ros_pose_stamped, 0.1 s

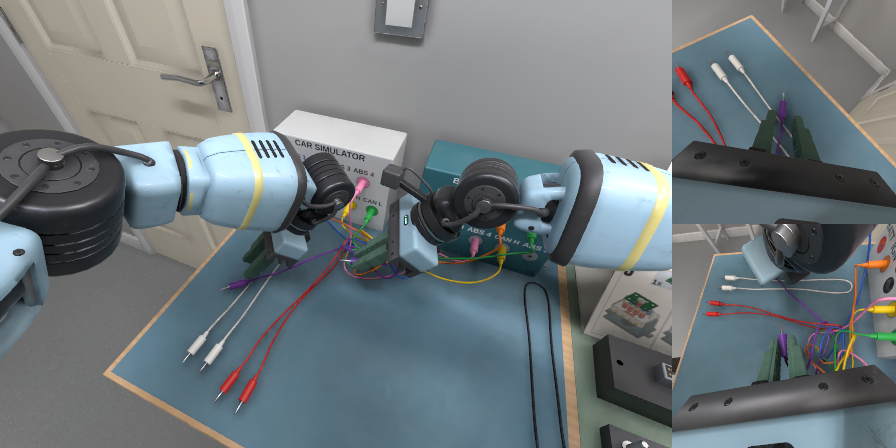R 509 -44 111, 10 66 -75, 99 -14 1, 11. L 539 150 57, -16 65 -74, 97 25 0, 23. Base. Head 0 46. Camera 194 -1 516, 70 0 -72, 0 -100 0
right_pose: {position: {x: 0.5090, y: -0.0437, z: 0.1112}, orientation: {x: -0.705, y: -0.613, z: -0.271, w: 0.232}}
right_gripper: {position: 0.0108}
left_pose: {position: {x: 0.5395, y: 0.1496, z: 0.0566}, orientation: {x: -0.571, y: -0.739, z: -0.221, w: 0.282}}
left_gripper: {position: 0.0235}
base: {forward: 0.0000, left: 0.0000, turn_left: 0.000}
head: {pan: 0.000, tilt: 0.800}

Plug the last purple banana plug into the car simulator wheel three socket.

right_pose: {position: {x: 0.5088, y: -0.0430, z: 0.1111}, orientation: {x: -0.705, y: -0.613, z: -0.271, w: 0.232}}
right_gripper: {position: 0.0000}
left_pose: {position: {x: 0.5405, y: 0.1497, z: 0.0517}, orientation: {x: -0.568, y: -0.743, z: -0.218, w: 0.279}}
